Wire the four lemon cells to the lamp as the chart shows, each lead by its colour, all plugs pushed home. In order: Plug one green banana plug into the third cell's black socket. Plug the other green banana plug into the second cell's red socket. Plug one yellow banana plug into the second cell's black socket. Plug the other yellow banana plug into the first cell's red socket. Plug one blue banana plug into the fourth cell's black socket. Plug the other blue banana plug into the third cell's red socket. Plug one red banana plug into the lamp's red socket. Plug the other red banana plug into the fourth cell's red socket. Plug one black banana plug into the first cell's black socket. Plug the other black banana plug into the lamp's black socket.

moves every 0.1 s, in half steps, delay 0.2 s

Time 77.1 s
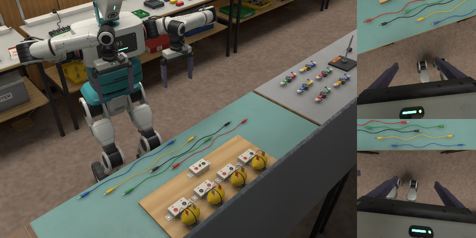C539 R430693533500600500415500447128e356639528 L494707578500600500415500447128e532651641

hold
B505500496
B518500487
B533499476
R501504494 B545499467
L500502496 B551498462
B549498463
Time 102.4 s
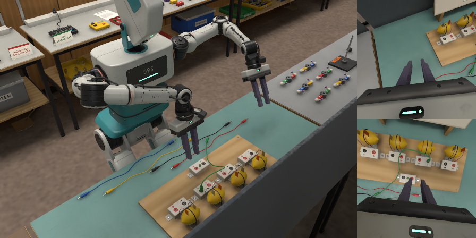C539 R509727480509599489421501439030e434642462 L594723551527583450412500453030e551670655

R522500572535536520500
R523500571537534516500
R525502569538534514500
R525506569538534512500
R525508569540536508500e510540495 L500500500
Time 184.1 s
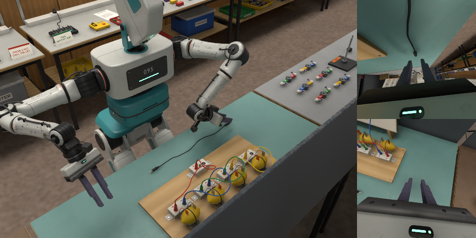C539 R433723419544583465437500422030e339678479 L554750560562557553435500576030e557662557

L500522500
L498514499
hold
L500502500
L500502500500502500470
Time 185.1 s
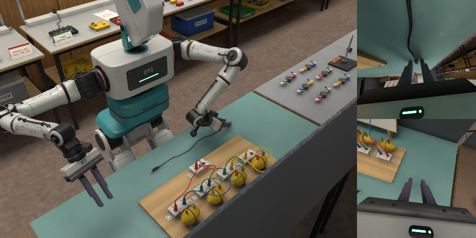C539 R433723419544583465437500422030e339679479 L554756560563557553435500576011e556665555

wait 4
L500498500
hold
hold
hold
L503480497
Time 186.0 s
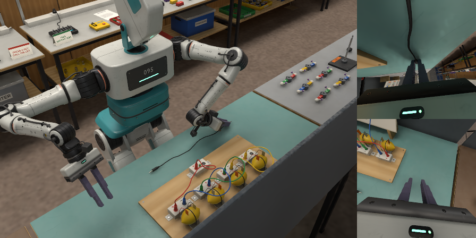C539 R433723419544583465437500422030e339679479 L554756560563557553435500576010e556665555

L504458495499498502500
L506436490492490509500
L509424484484482518500
L511428478476476524500
L511436472471472528500
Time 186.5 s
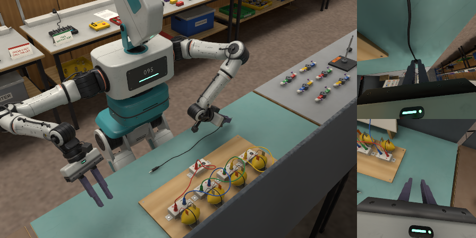C539 R433723419544583465437500422030e339679479 L555745557557563553432500573010e560654566

L512442462466468526500e521464589
L517448453465468525500
L517456446463468521500
L517464441462468520500
L518472436460470518500
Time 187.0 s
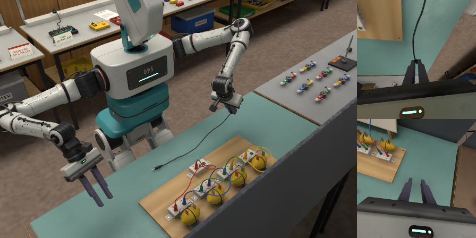C539 R433723419544583465437500422030e339678479 L559727546521590538412500548010e566646589

L521478433458470514500
L521486430457468513500
L519492429457468510500e505512536
L519496429457470507500e504510535
L519498429456470505500
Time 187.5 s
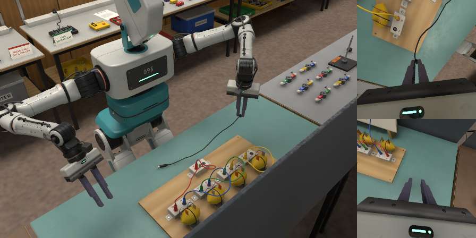C539 R433723419544583465437500422030e339678479 L564722527500600502402500519010e568649600

L521504430455468503500
L521510430453468499500
L519522432453468496500
L518536439457470495500
L512556455466476494500
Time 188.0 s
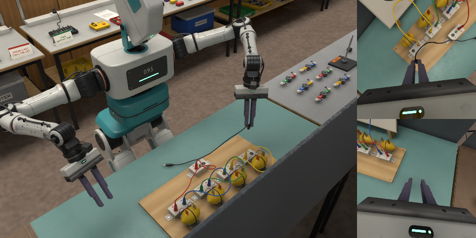C539 R433723419544583465437500422030e339678479 L570724507505592461401500488010e570656609

L505570473473484495500e505530507
L499562489484492497500
L497544500
L496526505
L497512503
